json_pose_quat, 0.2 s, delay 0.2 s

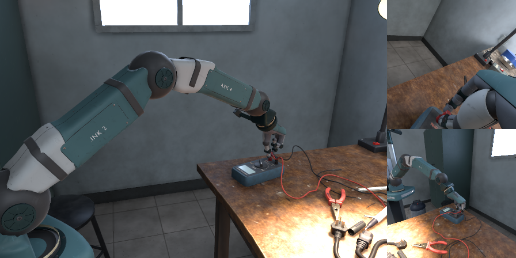R 762 -253 63, 7 7 -100, 88 -47 3, 0, tips 16 38 124, 17 57 125, 7 45 63. Camera -156 -484 485, 81 47 -35, 50 -86 0
{"arm": {"position": [0.762, -0.253, 0.063], "rotation": [0.010, -0.856, -0.515, -0.048], "gripper": 0.000, "thumb": [0.016, 0.038, 0.124], "index": [0.017, 0.057, 0.125], "middle": [0.007, 0.045, 0.063]}}

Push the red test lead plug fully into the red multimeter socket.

{"arm": {"position": [0.762, -0.253, 0.056], "thumb": [0.018, 0.054, 0.118], "index": [0.019, 0.042, 0.119], "middle": [0.006, 0.044, 0.063]}}
